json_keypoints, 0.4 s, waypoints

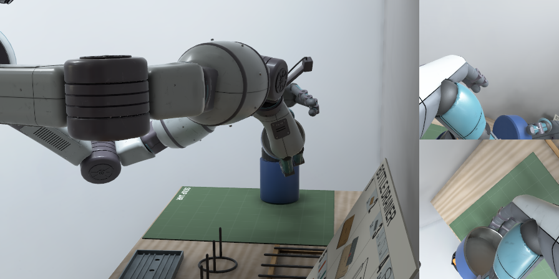R 790 -49 185, 16 95 -28, 26 -31 -91, 89, tips 22 2 153, 30 112 154, 6 111 154. L 828 102 227, -20 -96 -21, -97 22 -9, 119, tips 22 14 152, 30 -130 153, 6 -130 155. Base. Camera 419 -1517 505, 14 97 -21, 99 -15 -2
{"right": {"points": [771.6, -163.1, 217.7, 776.1, -32.5, 234.4, 804.5, -66.2, 134.8], "thumb": [21.9, 2.2, 153.1], "index": [30.1, 112.2, 154.4], "middle": [5.9, 110.8, 154.1]}, "left": {"points": [851.8, 216.6, 252.2, 760.4, 117.1, 220.8, 895.5, 86.4, 232.9], "thumb": [21.6, 13.9, 151.8], "index": [29.8, -130.0, 153.4], "middle": [5.8, -129.8, 154.7]}, "base": [0.0, 0.0, 0.000]}

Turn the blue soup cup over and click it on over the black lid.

{"right": {"points": [776.2, -142.5, 205.3, 783.1, -23.4, 254.1, 811.0, -25.4, 164.3], "thumb": [23.4, 21.0, 153.2], "index": [29.9, 99.3, 154.7], "middle": [6.4, 105.1, 153.4]}, "left": {"points": [847.1, 195.9, 260.0, 756.6, 95.0, 230.7, 891.7, 65.5, 244.2], "thumb": [21.7, 13.6, 152.3], "index": [29.6, -129.9, 153.9], "middle": [5.8, -129.5, 154.7]}, "base": [0.1, 0.2, 0.000]}
